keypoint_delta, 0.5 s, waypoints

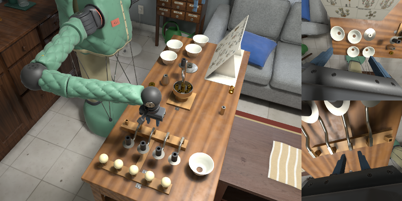R 23 980 808, 6 99 16, -93 0 37, 36. L 304 747 1534, 0 100 0, -52 0 -85, 110. Camera 1101, 1 72 70, 100 -1 0

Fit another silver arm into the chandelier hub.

R496506486501499501502500502 L500500500500499500500500500
